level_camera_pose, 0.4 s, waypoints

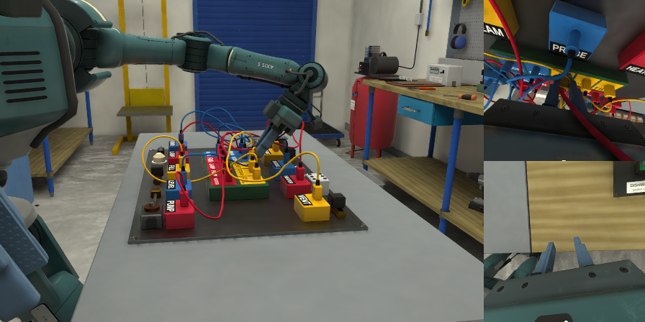R -130 133 228, 40 91 13, 30 0 -95, 36. L 41 260 1003, -59 81 -6, 15 3 -99, 18. Base. Camera 336, 0 27 96, 100 0 0
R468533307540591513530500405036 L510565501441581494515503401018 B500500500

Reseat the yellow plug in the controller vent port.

L511564501442581494515503401000
